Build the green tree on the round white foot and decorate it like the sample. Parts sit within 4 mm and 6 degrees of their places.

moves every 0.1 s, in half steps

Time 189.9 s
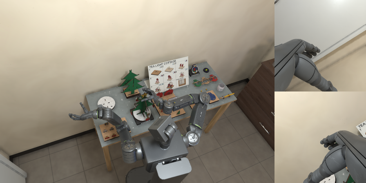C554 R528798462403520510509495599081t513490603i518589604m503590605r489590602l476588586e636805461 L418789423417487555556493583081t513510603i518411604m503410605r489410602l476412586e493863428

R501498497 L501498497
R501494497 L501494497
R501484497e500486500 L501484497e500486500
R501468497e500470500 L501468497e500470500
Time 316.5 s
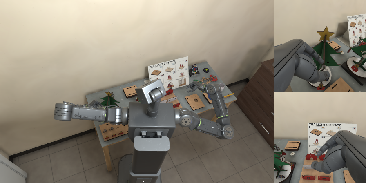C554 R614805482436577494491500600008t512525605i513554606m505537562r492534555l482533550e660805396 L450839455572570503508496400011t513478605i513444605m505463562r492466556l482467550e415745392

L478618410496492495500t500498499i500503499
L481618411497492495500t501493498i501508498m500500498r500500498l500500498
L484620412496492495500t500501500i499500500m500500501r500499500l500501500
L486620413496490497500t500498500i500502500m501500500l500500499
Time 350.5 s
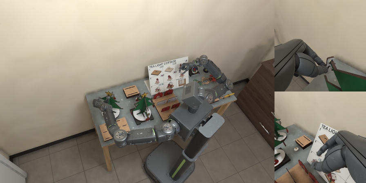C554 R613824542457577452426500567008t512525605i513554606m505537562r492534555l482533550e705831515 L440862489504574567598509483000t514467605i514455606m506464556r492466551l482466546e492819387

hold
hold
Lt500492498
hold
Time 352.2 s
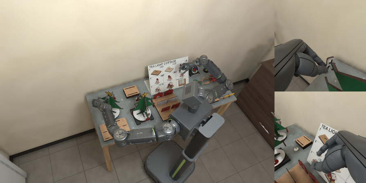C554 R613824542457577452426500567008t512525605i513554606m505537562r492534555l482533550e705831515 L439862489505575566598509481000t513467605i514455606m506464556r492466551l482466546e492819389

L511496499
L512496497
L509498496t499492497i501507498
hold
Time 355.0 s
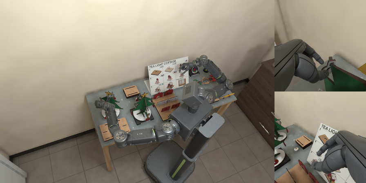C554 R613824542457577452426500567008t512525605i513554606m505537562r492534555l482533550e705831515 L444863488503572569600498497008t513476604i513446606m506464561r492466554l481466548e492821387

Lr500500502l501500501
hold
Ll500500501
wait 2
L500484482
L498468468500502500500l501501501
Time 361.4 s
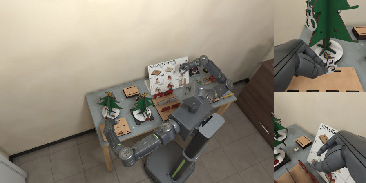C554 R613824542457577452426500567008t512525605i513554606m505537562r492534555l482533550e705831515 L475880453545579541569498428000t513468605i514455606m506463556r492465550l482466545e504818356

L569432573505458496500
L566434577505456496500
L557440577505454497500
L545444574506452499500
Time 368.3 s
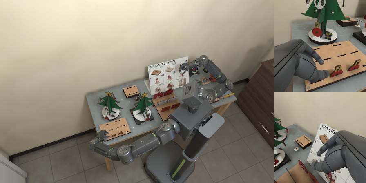C554 R613824542457577453426500567008t512525605i513554606m505537562r492534555l482533550e705831515 L464891426562574526538500407008t512475605i513446605m506463562r492467555l482467550e501824363

hold
hold
L511516504
L521532506
L529544508499502498500
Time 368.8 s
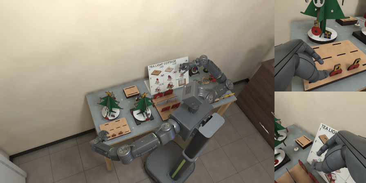C554 R613824542457577452426500567008t512525605i513554606m505537562r492534555l482533550e705831515 L465893426562574525538500407008t512475605i513446605m506463562r492467555l482467550e501825363

L531544509e504522503
L529540508e504522503
L524532508e504518500
L515518504e504510498
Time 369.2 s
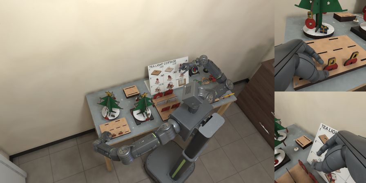C554 R613824542457577453426500567008t512525605i513554606m505537562r492534555l482533550e705831515 L470900428563574524537499407008t512475605i513446605m506463562r492467555l482467550e501828363

L510508502
L504502500
Lt500496500i500502501
Lt500494500i500504501
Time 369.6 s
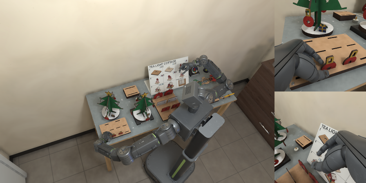C554 R613824542457577453426500567008t512525605i513554606m505537562r492534555l482533550e705831515 L471901428563574525537499407007t512475605i513446605m506463562r492467555l482467550e501829363

Lt500494500i501505500
Lt500494500i501508500
Lt500495500i501507500
Lt500494500i501507499
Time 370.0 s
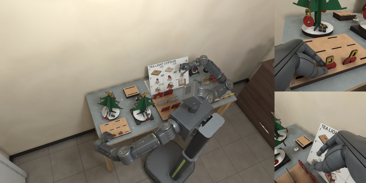C554 R613824542457577453426500567008t512525605i513554606m505537562r492534555l482533550e705831515 L471901428563574524537499407000t512468605i513453606m506463562r492467555l482467550e502829363

Lt501496498
Lt501494497i501507497m500500498r500499498l501500498
Lm500500497r500500498
Li501506498r500500497l501500498
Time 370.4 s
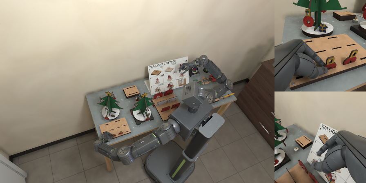C554 R613824542457577453426500567008t512525605i513554606m505537562r492534555l482533550e705831515 L471901428563574525537499407000t513468604i514455606m506463560r492466554l482467549e502829363

Lm500500497l500500498
hold
hold
L502482499m500500499r500499499l500499499
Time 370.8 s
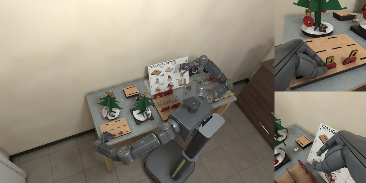C554 R613824542457577453426500567008t512525605i513554606m505537562r492534555l482533550e705831515 L471901428563574525537499407000t513467604i514455606m506463557r492466552l482467547e502829363

L502464499500498500500
L507450505498486501500
L516444514498472501500
L530446530498460501500
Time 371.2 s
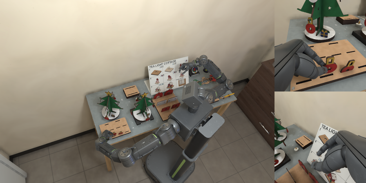C554 R613824542457577452426500567008t512525605i513554606m505537562r492534555l482533550e705831515 L472894430560574529545498411000t513467604i514455606m506463557r492466551l482466546e503824359

L543450546500454500500
L556458564499454498500
L563468574499454498500
L557476570500462500500
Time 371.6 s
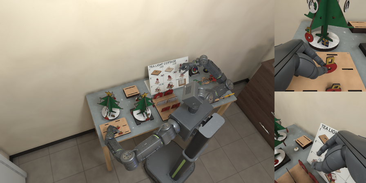C554 R613824542457577452426500567008t512525605i513554606m505537562r492534555l482533550e705831515 L480888440551575542567496426000t513467604i514455606m506463557r492466551l482466546e507817352

L545482556503472501500
L535486545503480501500
L531490541502482499500
L530492539502484499500
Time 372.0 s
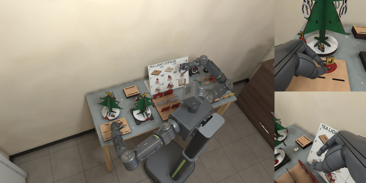C554 R613824542457577453426500567008t512525605i513554606m505537562r492534555l482533550e705831515 L486886448545575548576497435000t513467604i514455606m506463557r492466551l482466546e507817351

L530492539502484499500
L531494541502484499500
L530494543500482500500
L528494544500480500500
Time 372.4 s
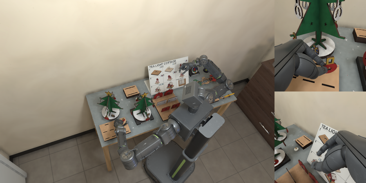C554 R613824542457577453426500567008t512525605i513554606m505537562r492534555l482533550e705831515 L491886455541575552581496442000t513467604i514455606m506463557r492466551l482466546e506818353

L526494543501478502500
L528496553501474502500
L532496569500466500500
L532496580500460500500
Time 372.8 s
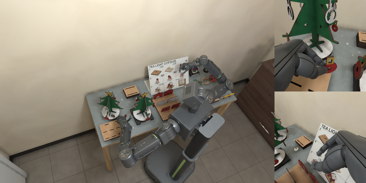C554 R613824542457577453426500567008t512525605i513554606m505537562r492534555l482533550e705831515 L495886465532576557589496455000t513467604i514455606m506463557r492466551l482466546e504824358

L523498580500454500500
L509498569501454502500
L491498551501454502500
L485498532500464500500
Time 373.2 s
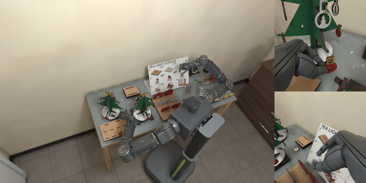C554 R613824542457577452426500567008t512525605i513554606m505537562r492534555l482533550e705831515 L496885476516576563598497479000t513467604i514455606m506463557r492466551l482466546e501836369

L487498515500478500500
hold
hold
hold
hold
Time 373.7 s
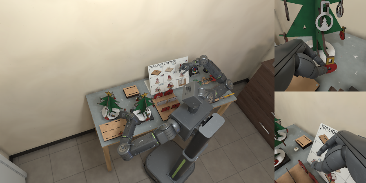C554 R613824542457577452426500567008t512525605i513554606m505537562r492534555l482533550e705831515 L494885477512576564599496485000t513467604i514455606m506463557r492466551l482466546e500839373

L494500501499494503500
L487502502498490505500
L486502503
L487502502499494503500
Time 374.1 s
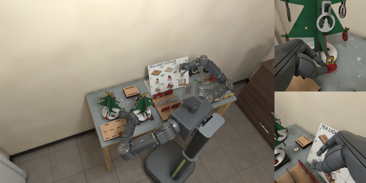C554 R613824542457577452426500567008t512525605i513554606m505537562r492534555l482533550e705831515 L492886478508577564599498489000t513467604i514455606m506463557r492466551l482466546e500840374

L489500501
L491498500
L493498499
hold
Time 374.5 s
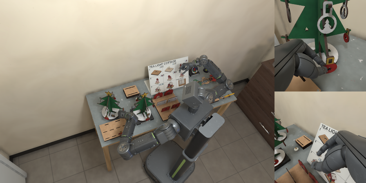C554 R613824542457577452426500567008t512525605i513554606m505537562r492534555l482533550e705831515 L491886478507577564600499490000t513467604i514455606m506463557r492466551l482466546e500840374

hold
hold
L494502501500502500500
L486506503500504500500
L483508502
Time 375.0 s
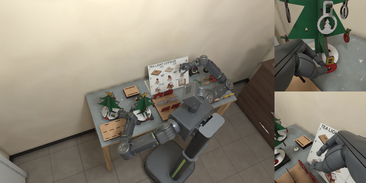C554 R613824542457577452426500567008t512525605i513554606m505537562r492534555l482533550e705831515 L490886479508577564599499489000t513467604i514455606m506463557r492466551l482466546e500840374

L485506501
L493504499
L497502499t501496499i501505498
Lt500499500i500502500
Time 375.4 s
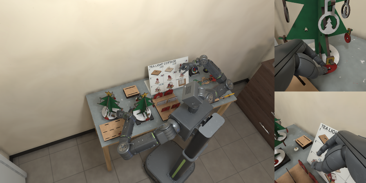C554 R613824542457577452426500567008t512525605i513554606m505537562r492534555l482533550e705831515 L488887479509577564599499488000t513467604i514455606m506463557r492466551l482466546e500840374

Lt500501500i500499500
Lt500501500i500499500
Lt500502500i500498500
Lt500502500i499497500
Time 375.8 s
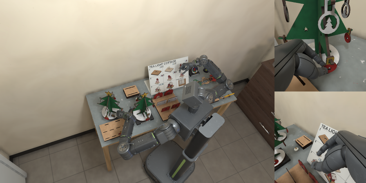C554 R613824542457577452426500567008t512525605i513554606m505537562r492534555l482533550e705831515 L488887479508577563599499488000t512469605i514453606m506463557r492466551l482466546e500840375

Lt500505500i499493500m500500501r500500501l500500501
Lt500505500m500500502r500500502
Lr500501502l500500501
Li500498499m500500502r500501502l500500501
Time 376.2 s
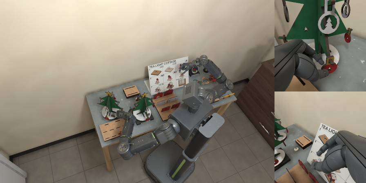C554 R613824542457577452426500567008t512525605i513554606m505537562r492534555l482533550e705831515 L488887479508577564599499488007t512474605i513447606m506463558r492466553l482466547e500840375

Ll500500501
Lm500500502r500500502l500500501
Ll500501502
Lm500500502
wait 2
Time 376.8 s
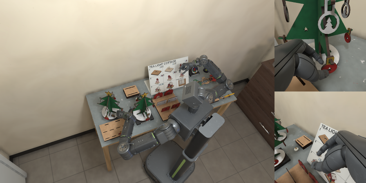C554 R613824542457577452426500567008t512525605i513554606m505537562r492534555l482533550e705831515 L488887479508577564599499488008t512475604i513446605m506463562r492466555l482467550e500840375

L497482484
L492466470500502500500
L487458460499512498500
L487460455498526496500
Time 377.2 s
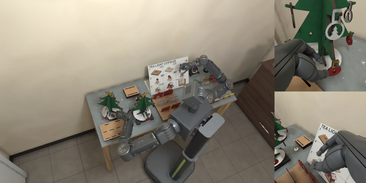C554 R613824542457577452426500567008t512525605i513554606m505537562r492534555l482533550e705831515 L486883475511577563599498485008t512475604i513446605m506463562r492466555l482467550e500836371

L482468449500536496500
L479476443502542495500
L477486435502546495500
L476494432501546493500
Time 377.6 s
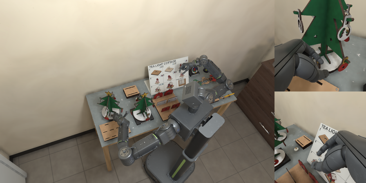C554 R613824542457577452426500567008t512525605i513554606m505537562r492534555l482533550e705831515 L484880465528577558592495462008t512475604i513446605m506463562r492466555l482467550e502825361

L476498432502544495500
L475502434502540495500
L475506434503536496500
L475512434503536496500
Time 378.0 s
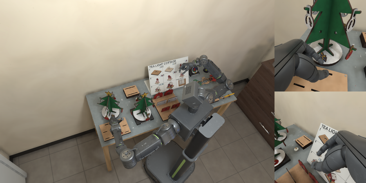C554 R613824542457577452426500567008t512525605i513554606m505537562r492534555l482533550e705831515 L480881454543575550581491442008t512475604i513446605m506463562r492466555l482467550e505819355

L476516434503540496500
L479518435502544495500
L482522435502546495500
L485524438504548494500
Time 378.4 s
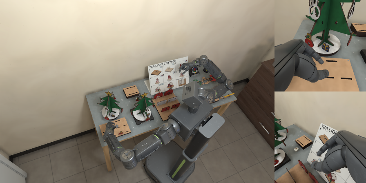C554 R613824542457577452426500567008t512525605i513554606m505537562r492534555l482533550e705831515 L477885443556573538565489425008t512475604i513446605m506463562r492466555l482467550e506818354

L490526443504548494500
L494526452502548495500
L499526461502546495500
L506526475502546495500
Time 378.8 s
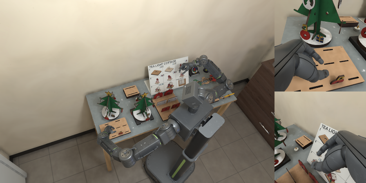C554 R613824542457577453426500567008t512525605i513554606m505537562r492534555l482533550e705831515 L476889435567571523542489410008t512475604i513446605m506463562r492466555l482467550e504823357

L510522484502542495500
L509514491500530496500e484518535
Le490506520
hold
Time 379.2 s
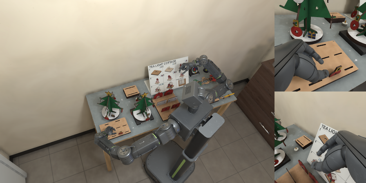C554 R613824542457577453426500567008t512525605i513554606m505537562r492534555l482533550e705831515 L477891433572569512527488405008t512475604i513446605m506463562r492466555l482467550e501827363

hold
L502500499
hold
hold
hold
L503500501
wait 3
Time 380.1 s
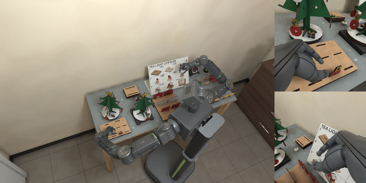C554 R613824542457577453426500567008t512525605i513554606m505537562r492534555l482533550e705831515 L477891433572569512527488404008t512475604i513446605m506463562r492466555l482467550e501827363

L511516499
L522530500
L531542500
L534542501
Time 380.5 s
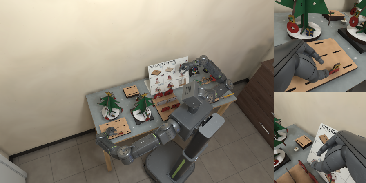C554 R613824542457577453426500567008t512525605i513554606m505537562r492534555l482533550e705831515 L480895433572569512527488404008t512475604i513446605m506463562r492466555l482467550e501828363

L532536502
L526528503
L517518503
hold
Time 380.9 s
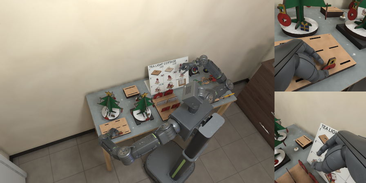C554 R613824542457577453426500567008t512525605i513554606m505537562r492534555l482533550e705831515 L484901434572569512527488404008t512475604i513446605m506463562r492466555l482467550e502829363

L504502500
Lt500497500i500501500
Lt500495500i500504500
Lt500495500
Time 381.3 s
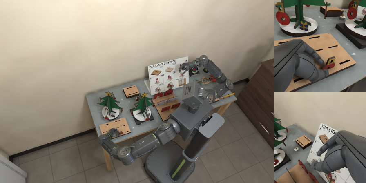C554 R613824542457577453426500567008t512525605i513554606m505537562r492534555l482533550e705831515 L485901434572569512527488404005t512472605i513447605m506463562r492466555l482467550e502829363

Lt500495500i500504500
Lt500495500i500504500
Lt500495500i500504500
Lt500495500i500504500
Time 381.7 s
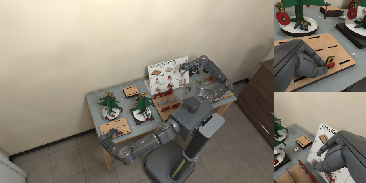C554 R613824542457577453426500567008t512525605i513554606m505537562r492534555l482533550e705831515 L485901434572569512527488404000t513467605i513452605m506463562r492466555l482467550e502829363

Lt500500499i501505500
Lt501495498i501504499
Lt501493498i501505498m500500498r499500498l501500498
Lt501491498m500500497
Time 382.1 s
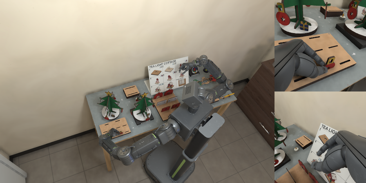C554 R613824542457577452426500567008t512525605i513554606m505537562r492534555l482533550e705831515 L485901434572569512527488404000t513467605i514453606m506463561r492466555l482467549e502829363

Lt500492498r500500497
Lt500493498i501505498m500500497l500500498
Li501506498r500499498
hold
hold
